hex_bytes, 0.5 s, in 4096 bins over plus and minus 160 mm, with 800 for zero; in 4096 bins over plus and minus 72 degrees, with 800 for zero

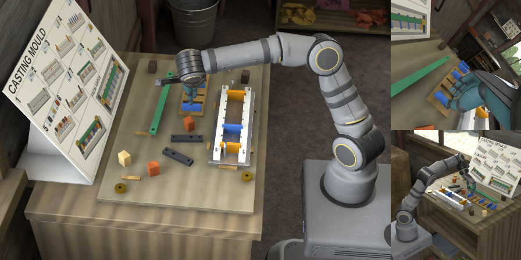R -20 1044 1229, 1 100 0, 10 0 99, 14, tips 12 26 105, 20 52 105, 5 52 105. Base. Camera 1112, -1 69 73, 100 1 0

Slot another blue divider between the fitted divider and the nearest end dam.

8047FD8B580B806800D16800800800800800800800800800800800800
